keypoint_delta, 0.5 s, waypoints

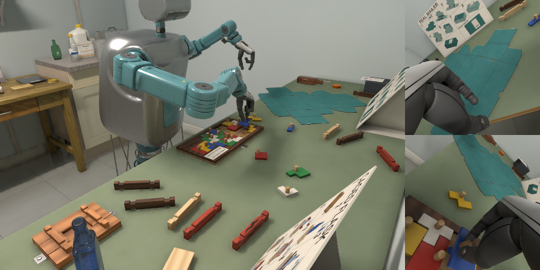R 171 466 1138, 0 100 -1, 76 1 65, 1, tips 15 35 124, 16 58 125, 6 44 69. L 225 336 1519, 0 100 0, -95 0 32, 12, tips 15 -27 125, 15 -66 126, 6 -44 74. Base. Camera 1310, -1 43 90, 100 3 0

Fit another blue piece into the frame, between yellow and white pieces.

R503513503498499497492500491t500505499i501495499m500500500 L500500500496500502505500499t500500500i500500500m500500500 B500500500
